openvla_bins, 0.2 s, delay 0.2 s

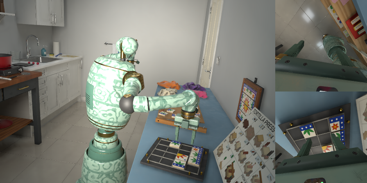R 230 237 1079, -6 96 26, 91 16 -38, 66. L -72 -128 1972, -7 96 27, 44 27 -86, 110. Base. Camera 569, 7 -96 -26

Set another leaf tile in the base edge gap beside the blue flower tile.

136 119 163 127 130 130 153 128 128 128 128 128 128 255 128 128 128
